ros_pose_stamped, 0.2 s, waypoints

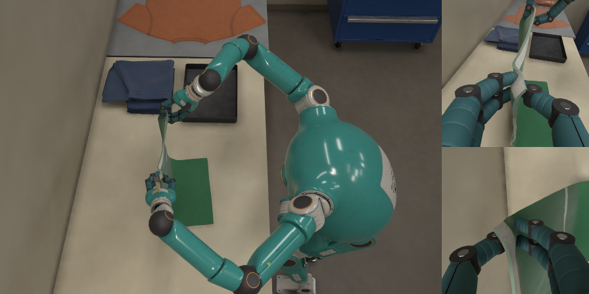R 605 -20 332, 66 13 -74, -73 -11 -67, 0, tips 0 -10 147, 12 6 148, -12 6 147. L 572 227 331, 25 -87 -42, -96 -28 0, 0, tips 0 8 146, 12 -5 147, -12 -6 148. Base. Camera 264 1017 1651, 8 -58 -81, -99 -14 0
right_pose: {position: {x: 0.6052, y: -0.0200, z: 0.3324}, orientation: {x: -0.709, y: 0.605, z: -0.223, w: 0.284}}
right_gripper: {position: 0.0000}
right_thumb: {thumb_x: 0.0000, thumb_y: -0.0102, thumb_z: 0.1467}
right_index: {index_x: 0.0115, index_y: 0.0061, index_z: 0.1481}
right_middle: {middle_x: -0.0115, middle_y: 0.0055, middle_z: 0.1467}
left_pose: {position: {x: 0.5716, y: 0.2274, z: 0.3315}, orientation: {x: 0.675, y: -0.507, z: 0.430, w: 0.321}}
left_gripper: {position: 0.0000}
left_thumb: {thumb_x: 0.0000, thumb_y: 0.0078, thumb_z: 0.1464}
left_index: {index_x: 0.0115, index_y: -0.0046, index_z: 0.1467}
left_middle: {middle_x: -0.0115, middle_y: -0.0057, middle_z: 0.1482}
base: {forward: 0.0000, left: 0.0000, turn_left: 0.000}

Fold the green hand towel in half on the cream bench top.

right_pose: {position: {x: 0.6448, y: -0.0144, z: 0.2824}, orientation: {x: -0.704, y: 0.597, z: -0.217, w: 0.317}}
right_thumb: {thumb_x: 0.0000, thumb_y: 0.0070, thumb_z: 0.1385}
right_index: {index_x: 0.0115, index_y: -0.0086, index_z: 0.1413}
right_middle: {middle_x: -0.0115, middle_y: -0.0052, middle_z: 0.1418}
left_pose: {position: {x: 0.6112, y: 0.2330, z: 0.2815}, orientation: {x: 0.676, y: -0.507, z: 0.429, w: 0.320}}
left_gripper: {position: 0.0007}
left_thumb: {thumb_x: 0.0000, thumb_y: -0.0082, thumb_z: 0.1394}
left_index: {index_x: 0.0115, index_y: 0.0056, index_z: 0.1424}
left_middle: {middle_x: -0.0115, middle_y: 0.0078, middle_z: 0.1420}
base: {forward: 0.0004, left: -0.0002, turn_left: 0.000}
